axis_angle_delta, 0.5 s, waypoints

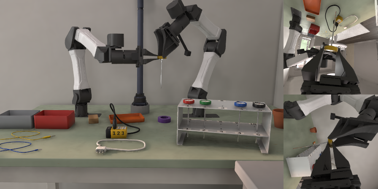R 206 79 302, -13 99 -1, -8 0 100, 10. L 203 106 307, 37 -66 -66, 90 43 7, 38. Camera 1326 45 352, -98 -3 -19, -3 100 0

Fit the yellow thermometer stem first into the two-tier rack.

right position: 0.1 0.0 0.1; rotation: 0.30 -0.32 -0.90 0.2; gripper: 4.0
left gripper: 2.8
